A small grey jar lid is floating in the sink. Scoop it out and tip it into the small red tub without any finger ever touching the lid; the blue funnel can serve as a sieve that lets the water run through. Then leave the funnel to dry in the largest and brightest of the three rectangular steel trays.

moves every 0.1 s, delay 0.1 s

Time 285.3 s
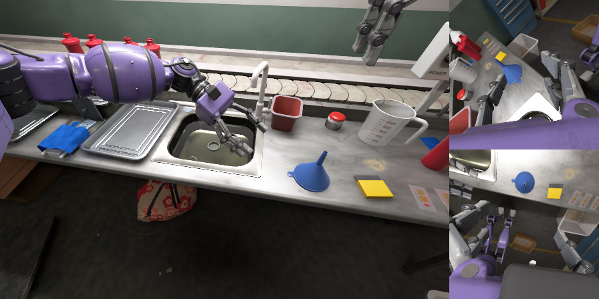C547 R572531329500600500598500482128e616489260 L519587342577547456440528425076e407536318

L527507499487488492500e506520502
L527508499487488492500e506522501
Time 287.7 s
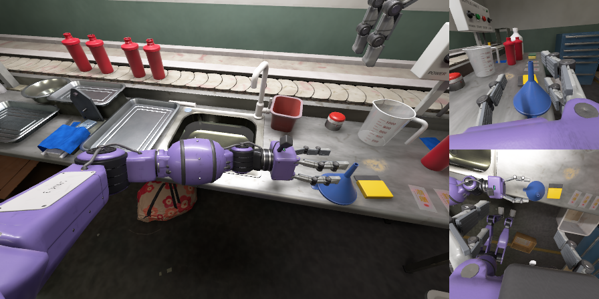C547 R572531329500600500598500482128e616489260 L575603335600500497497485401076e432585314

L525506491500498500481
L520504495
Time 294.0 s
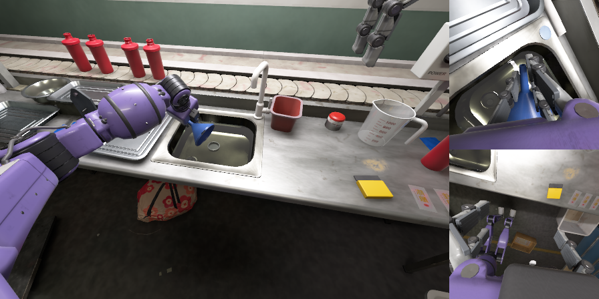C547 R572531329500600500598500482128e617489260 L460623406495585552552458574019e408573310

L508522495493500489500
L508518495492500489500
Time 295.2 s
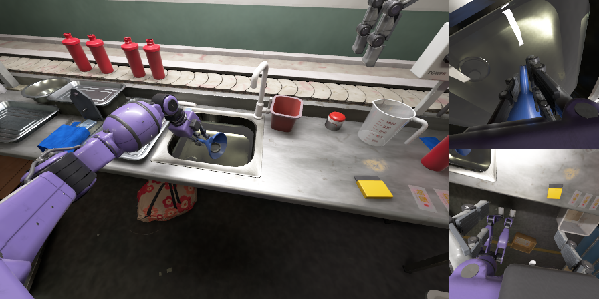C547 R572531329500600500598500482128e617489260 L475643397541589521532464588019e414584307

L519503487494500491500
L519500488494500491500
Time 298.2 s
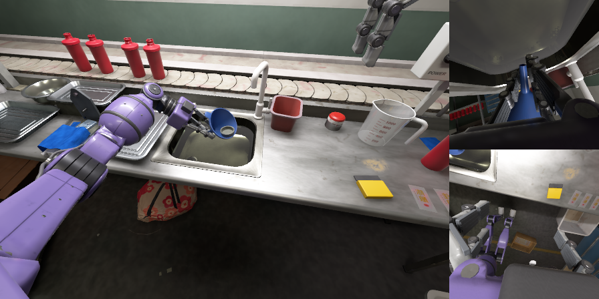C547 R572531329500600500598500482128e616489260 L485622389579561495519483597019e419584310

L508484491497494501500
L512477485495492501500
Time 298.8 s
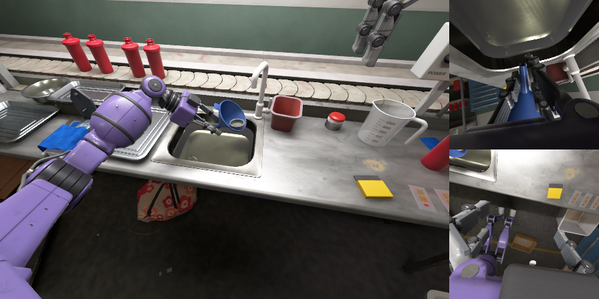C547 R572531329500600500598500482128e617489260 L493610382578563503502493600019e411587304

L523475482493488498500e492498496
L524477483492488498500
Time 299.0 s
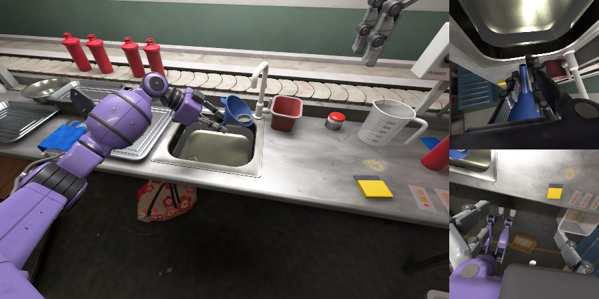C547 R572531329500600500598500482128e616489260 L498604378578562508492497600019e409587302

L525478484492488498500
L527480485493487497500
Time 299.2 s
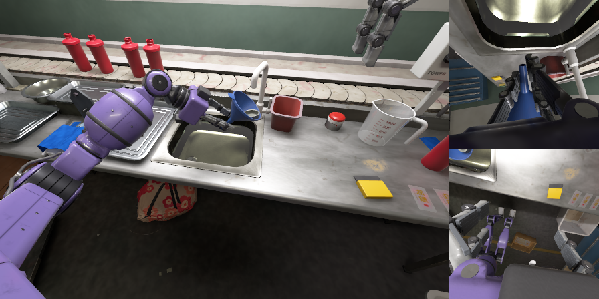C547 R572531329500600500598500482128e617489260 L503599374578562512483503598019e407586302

L528481486493487497500
L529483487493487496500
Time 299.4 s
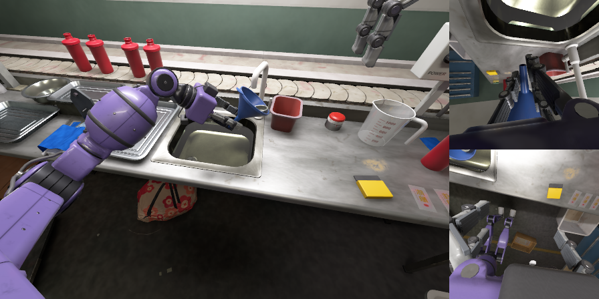C547 R572531329500600500598500482128e616489260 L509595371577561516473509596019e408586302

L530485489494487495500
L532487490494486495500
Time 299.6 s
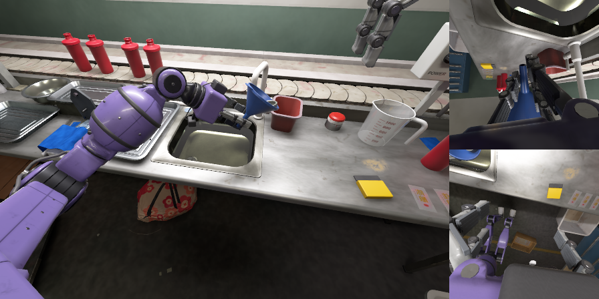C547 R572531329500600500598500482128e616489260 L515591368577560521464515592019e410587303

L534488492493485495500
L536490494493485494500
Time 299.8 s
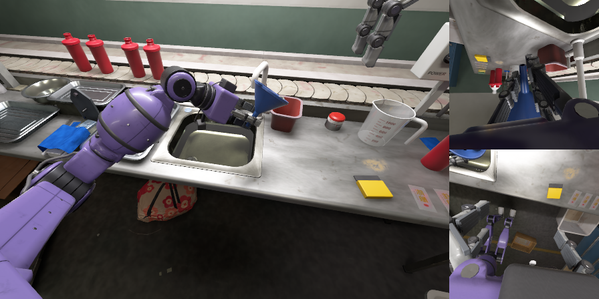C547 R572531329500600500598500482128e617489260 L522588366577559526455520587019e413588304

L538492496494484493500
L538493498495484493500
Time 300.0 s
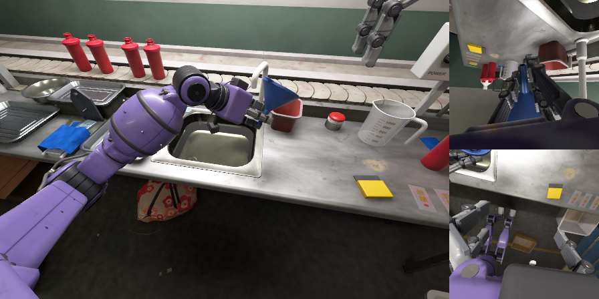C547 R572531329500600500598500482128e616489260 L530586364576557532446527580019e420590306

L538495500495484493500
L538496502495484492500
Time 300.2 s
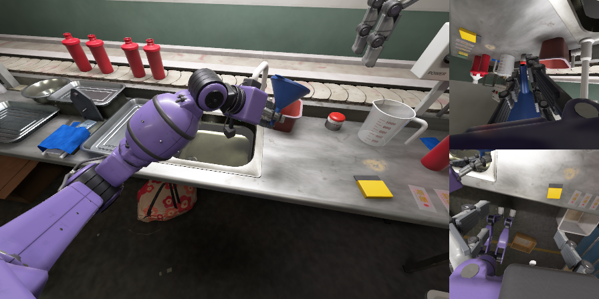C547 R572531329500600500598500482128e616489260 L538584364574554539438533571019e428593307

L537499504496483492500
L536501508496483492500
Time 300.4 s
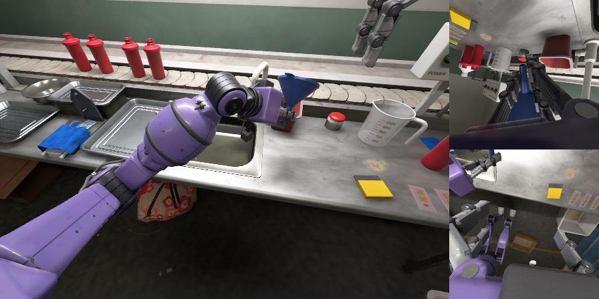C547 R572531329500600500598500482128e617489260 L547583364572552546433540562019e437596307

L536504510497484491500
L535507513498484491500
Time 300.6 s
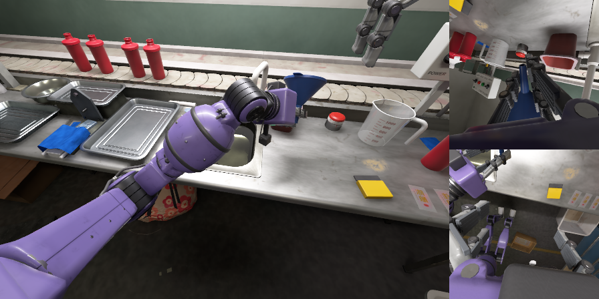C547 R572531329500600500598500482128e616489260 L555583366569549553428546552019e447600306

L533510515498483491500
L531513518498483491500
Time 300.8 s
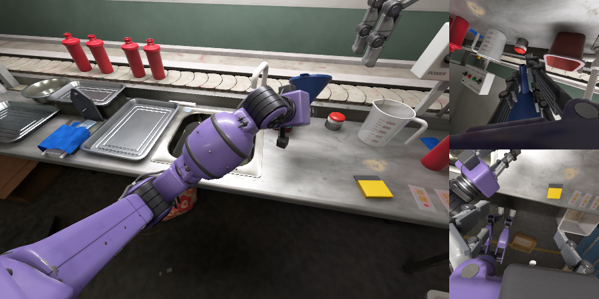C547 R572531329500600500598500482128e616489260 L563584369566545560426552542019e457602303

L530516520499483491500
L528520523500484491500
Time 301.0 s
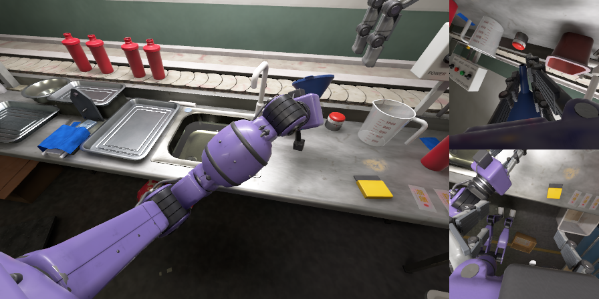C547 R572531329500600500598500482128e616489260 L570587373561542568425558532019e467604299

L526523525500484491500e539500483
L523526527501484491500e537496485
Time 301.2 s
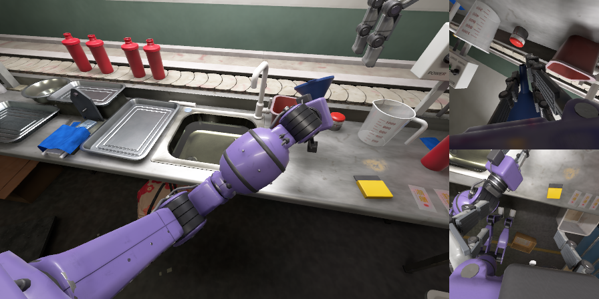C547 R572531329500600500598500482128e616489260 L576591378555538574426563522019e476605295

L521526526501485491500e536493487
L516525523501488493500
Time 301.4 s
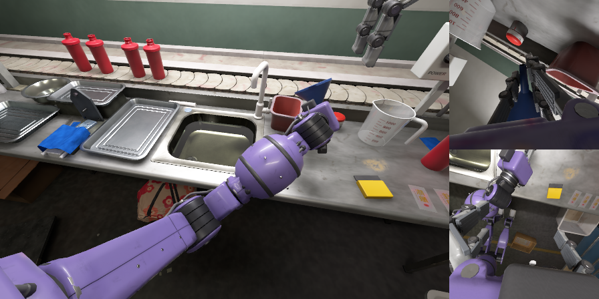C547 R572531329500600500598500482128e616489260 L581596384548534581428568513019e485604292

L511521518501491495500
L506516513500494496500
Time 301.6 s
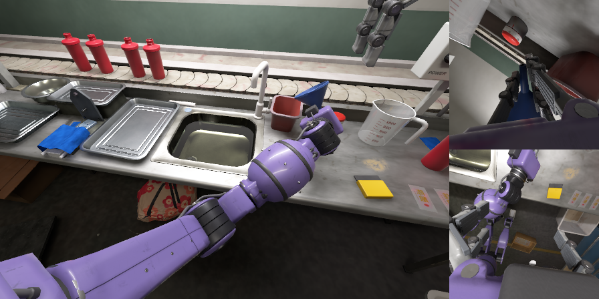C547 R572531329500600500598500482128e616489260 L585601389542531585431572507019e492602290

L503511509500496498500
L501507505
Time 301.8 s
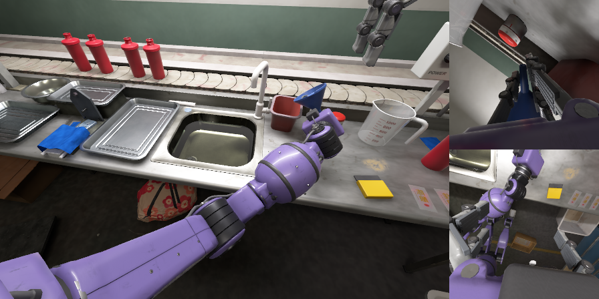C547 R572531329500600500598500482128e616489259 L587604392539529587434575505019e496600289

L500503501500499500500
hold
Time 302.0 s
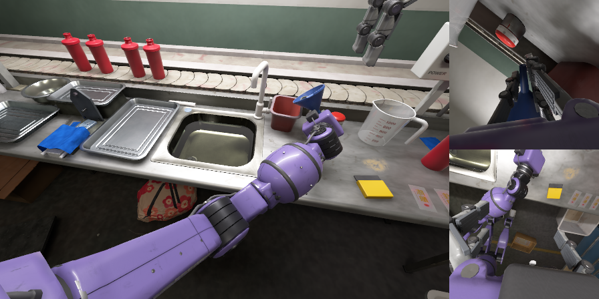C547 R572531329500600500598500482128e616489260 L588605393537529588434575504019e497599289

hold
hold
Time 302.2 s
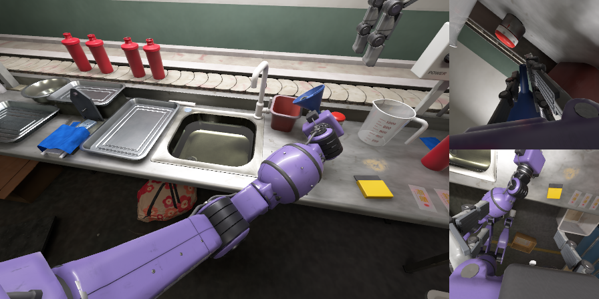C547 R572531329500600500598500482128e616489260 L588606393537529588434575503019e497599289

hold
L500498500497500497500
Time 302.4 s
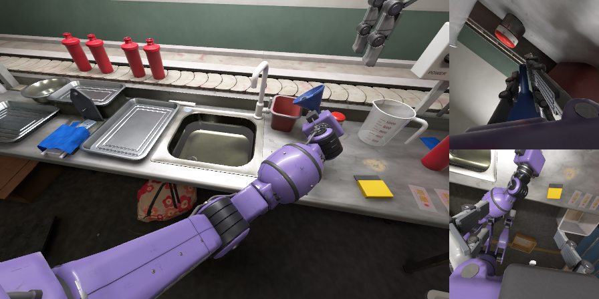C547 R572531329500600500598500482128e616489260 L588606393537529588434575503019e497599289

L500496500494500493500
L500494500492500490500
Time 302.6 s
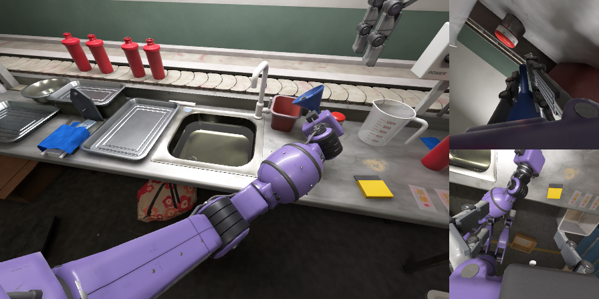C547 R572531329500600500598500482128e616489260 L588605393537530588435576502019e497599289

L500493500490500488500
L500491500489500487500
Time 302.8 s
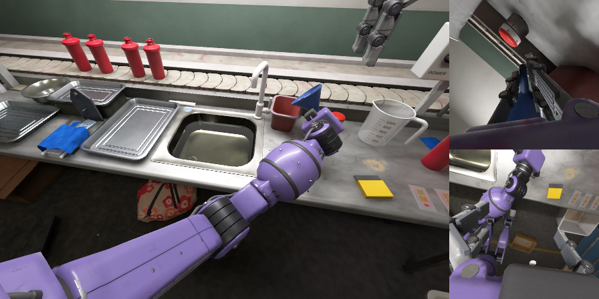C547 R572531329500600500598500482128e616489260 L588604393540532586441581497019e497599289

L499491501489500487500
L498491502490500487500
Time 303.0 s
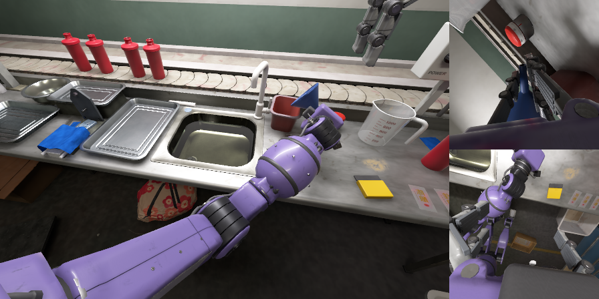C547 R572531329500600500598500482128e616489260 L588602393543535583450586490019e497598289

L498490502490500488500
L497490503491500489500
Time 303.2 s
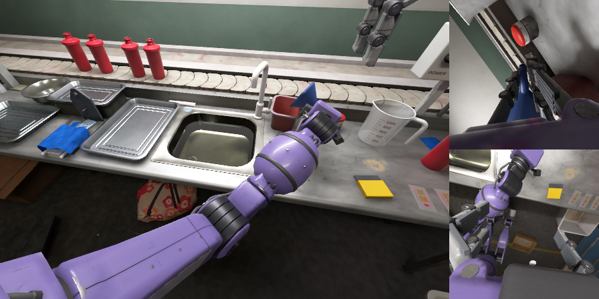C547 R572531329500600500598500482128e616489260 L587600393547537580459589483019e497598289

L497490503491500489500e496497506
L496490503491500489500
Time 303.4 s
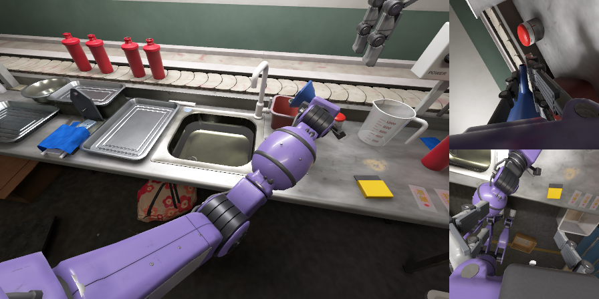C547 R572531329500600500598500482128e616489260 L587598394550539577467591476019e497598290

L496489504491500489500
L495489504491500489500
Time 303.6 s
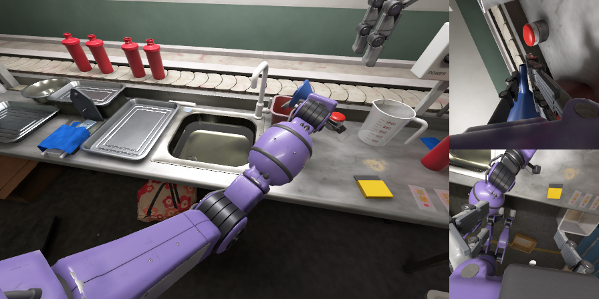C547 R572531329500600500598500482128e616489260 L586596395554539575475592470019e496597291

L495488504491500489500
L495489504491500489500
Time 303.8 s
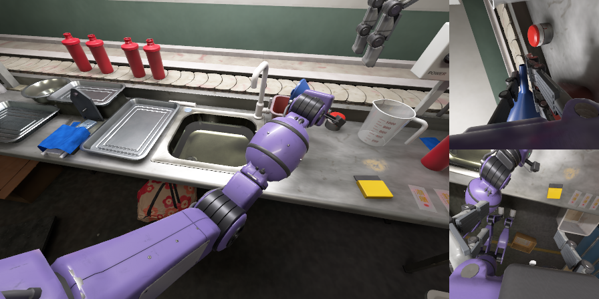C547 R572531329500600500598500482128e617489260 L585594396557540572482591463019e496597292

L494488505491500489500
L493487506490500489500
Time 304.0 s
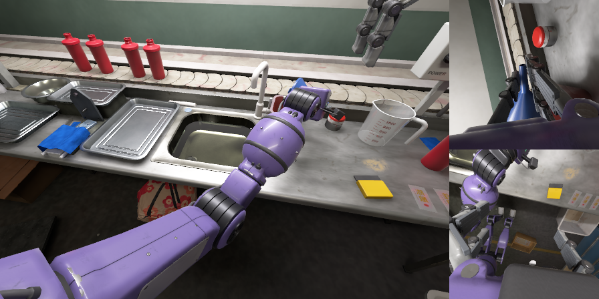C547 R572531329500600500598500482128e616489260 L584591396560540569490590457019e496596293

L493487506490500489500
L492486507490500488500
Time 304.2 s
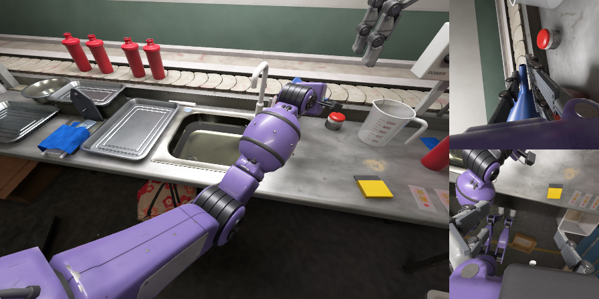C547 R572531329500600500598500482128e617489260 L582588398564539566498587450019e495595294

L491486507490500487500
L492487507491500489500
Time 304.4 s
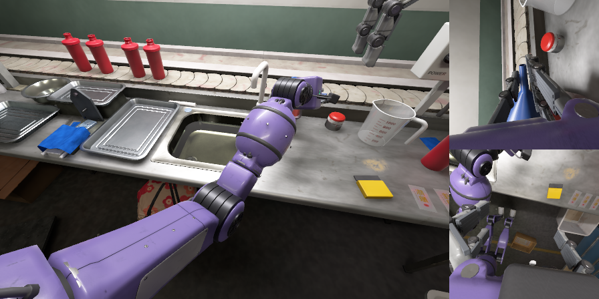C547 R572531329500600500598500482128e617489260 L581585399567538563506582444019e495594296

L494490506493500492500
L497495503496500496500
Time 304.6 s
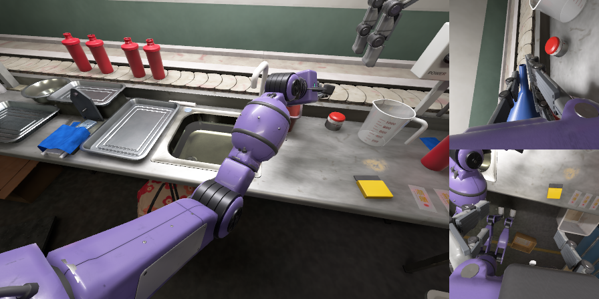C547 R572531329500600500598500482128e617489260 L579582400571536560513577438019e495593297

hold
L500500500
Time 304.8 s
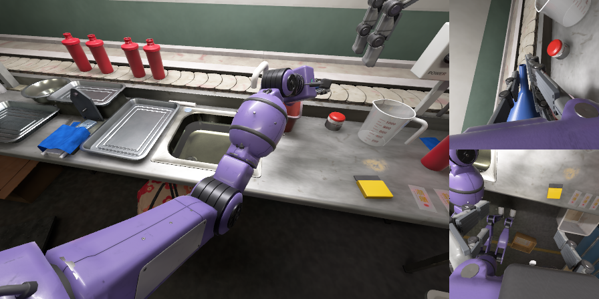C547 R572531329500600500598500482128e617489260 L578581401572536559515575435019e494592298

hold
L500498500500500499500
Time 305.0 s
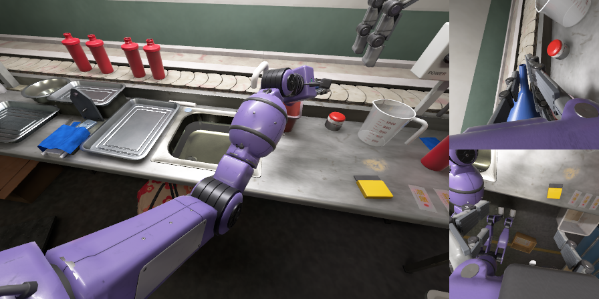C547 R572531329500600500598500482128e616489260 L578581401572536559516575435019e494592298

L499486499501500498500
L498471498502500496500
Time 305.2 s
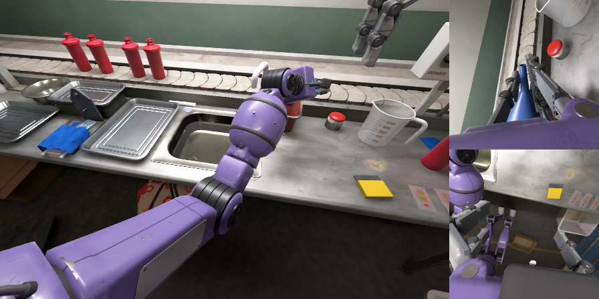C547 R572531329500600500598500482128e616489260 L578581401573536559516574435019e494592298

L494457499502500494500
L489449501502500492500e497493509
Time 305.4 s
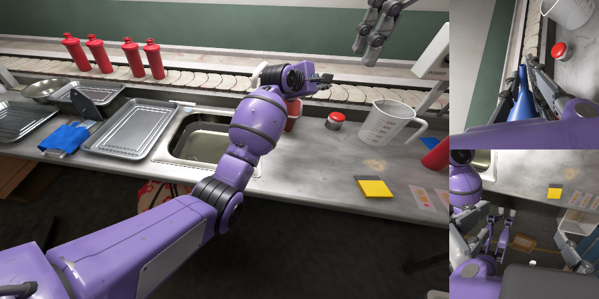C547 R572531329500600500598500482128e616489259 L577575401573533559518575436019e495592298

L482447503502500491500
L477450505501499491500
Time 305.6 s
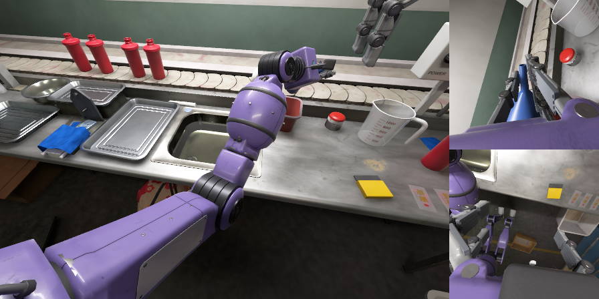C547 R572531329500600500598500482128e616489260 L575564401575527560523575438019e494590300

L472452507500499490500
L469455507499499490500
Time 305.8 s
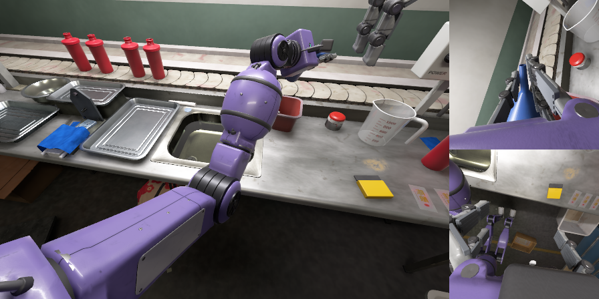C547 R572531329500600500598500482128e616489259 L570552402576522561528573438019e494588302

L464459508499498490500
L459464508498497490500
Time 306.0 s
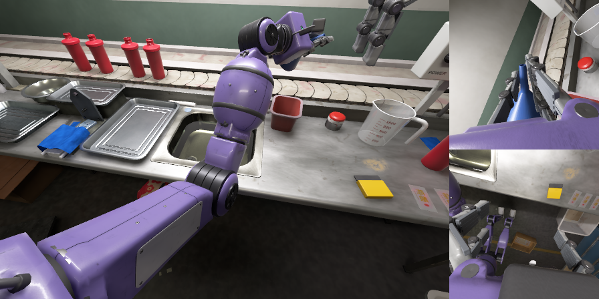C547 R572531329500600500598500482128e616489260 L563542403578516561534570438019e492586305

L455470507497496489500
L451476507496496489500
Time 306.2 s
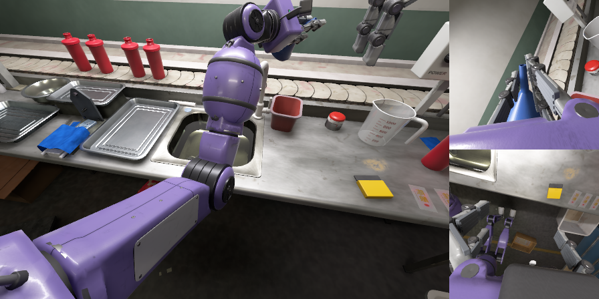C547 R572531329500600500598500482128e616489260 L554534405577511562541567438019e490585307

L448485506496496489500
L446493505495495489500
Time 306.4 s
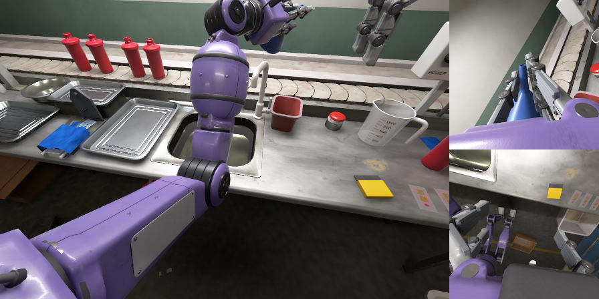C547 R572531329500600500598500482128e616489260 L543529406576507565548561437019e487585308

L445500505494495489500
L446505504494495490500
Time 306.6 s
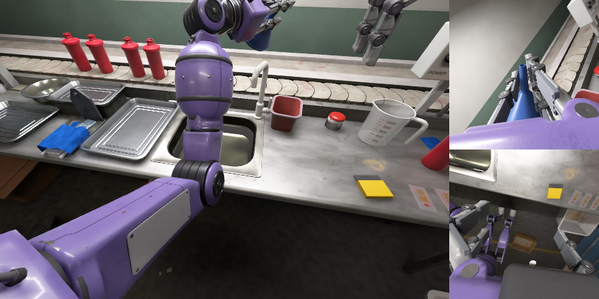C547 R572531329500600500598500482128e616489260 L531527407574503567555554437019e484587308

L446510503495495491500
L446513502495495491500
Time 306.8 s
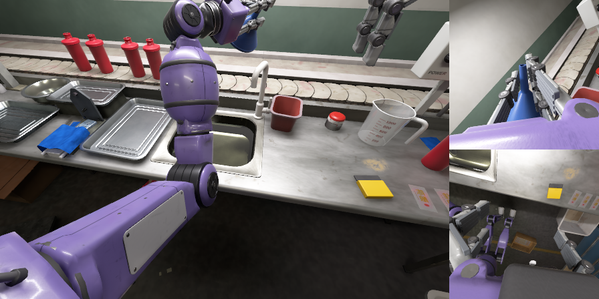C547 R572531329500600500598500482128e616489260 L519528408572500570562547437019e481589308

L447517502494495491500
L448519501494495492500
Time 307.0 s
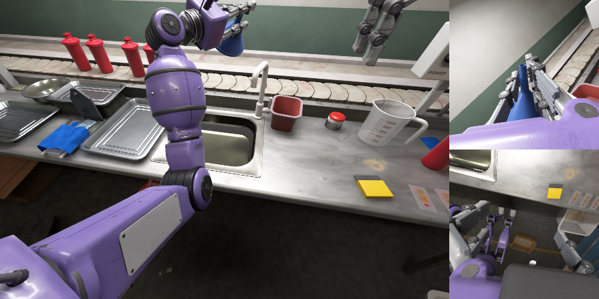C547 R572531329500600500598500482128e616489260 L507530408569498572567540437019e478593307

L448520500495495493500
L449521500495495494500
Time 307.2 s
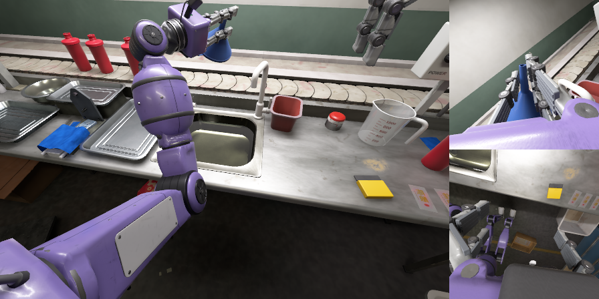C547 R572531329500600500598500482128e617489260 L496534408566497575572532438019e474596305

L450523500495495494500
L450524500495496493500
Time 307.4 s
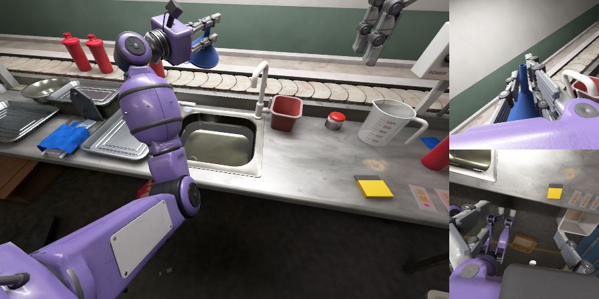C547 R572531329500600500598500482128e616489260 L484539408563496578575527440019e470599304

L451525500495496493500
L451526500496496494500
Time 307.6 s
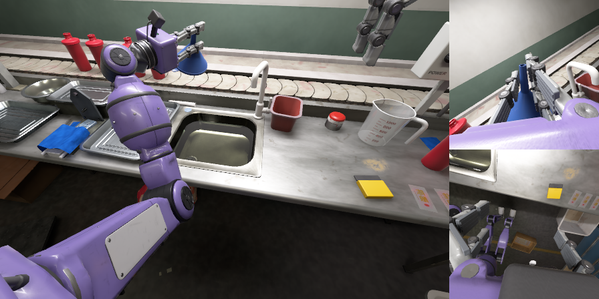C547 R572531329500600500598500482128e617489260 L473544408560496580579520442019e466602302

L451527499496495495500
L452528498495495495500
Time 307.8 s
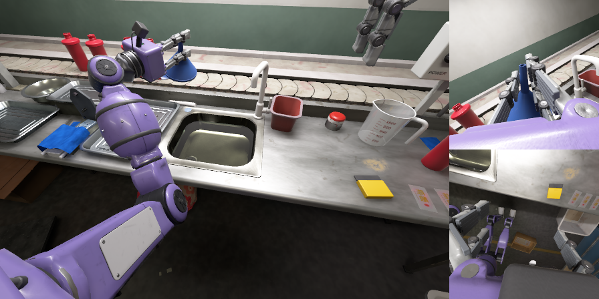C547 R572531329500600500598500482128e617489259 L463550408558496582581515443019e462604300

L452528499495496494500
L453529499496496494500
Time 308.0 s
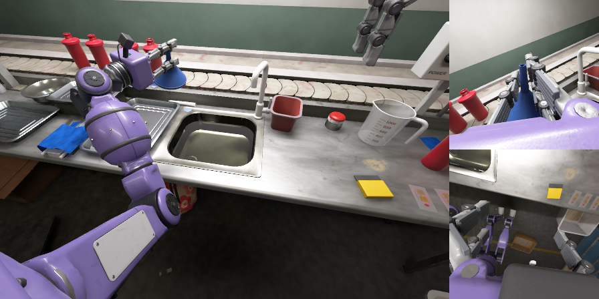C547 R572531329500600500598500482128e617489259 L452556407554497584584509446019e458606298

L453530498496496495500
L454531498496496495500
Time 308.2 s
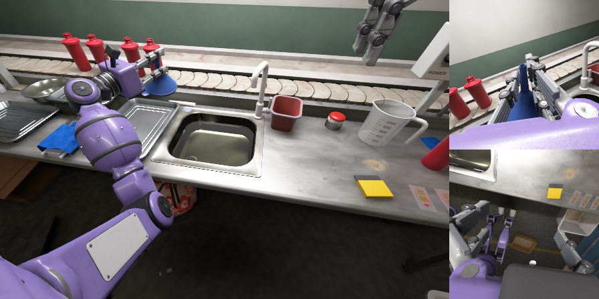C547 R572531329500600500598500482128e616489260 L441563407552497585585504448019e453608297

L455532498496496495500
L456534498496495495500
